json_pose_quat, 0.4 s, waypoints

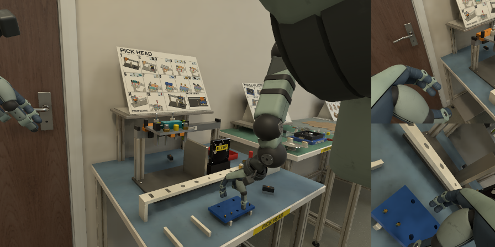R 417 -103 48, -1 -1 -100, 100 1 -1, 65, tips 13 1 105, 20 78 106, 5 78 105, -8 33 55. L 477 375 312, -1 -57 -82, -100 0 1, 30, tips 12 -18 104, 20 -61 105, 6 -61 105, -9 -34 55. Base. Camera 39 370 401, 79 -58 -21, -58 -81 5
{"right": {"position": [0.417, -0.103, 0.048], "rotation": [0.000, -0.705, -0.709, 0.004], "gripper": 0.065, "thumb": [0.013, 0.001, 0.105], "index": [0.020, 0.078, 0.106], "middle": [0.005, 0.078, 0.105], "ring": [-0.008, 0.033, 0.055]}, "left": {"position": [0.477, 0.375, 0.312], "rotation": [0.216, 0.676, -0.673, 0.210], "gripper": 0.030, "thumb": [0.012, -0.018, 0.104], "index": [0.020, -0.061, 0.105], "middle": [0.006, -0.061, 0.105], "ring": [-0.009, -0.034, 0.055]}, "base": [0.000, 0.000, 0.000]}

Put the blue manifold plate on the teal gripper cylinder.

{"right": {"position": [0.417, -0.103, 0.044], "gripper": 0.080, "thumb": [0.013, -0.007, 0.105], "index": [0.020, 0.085, 0.105], "middle": [0.005, 0.085, 0.105], "ring": [-0.008, 0.033, 0.056]}, "left": {"gripper": 0.031}}
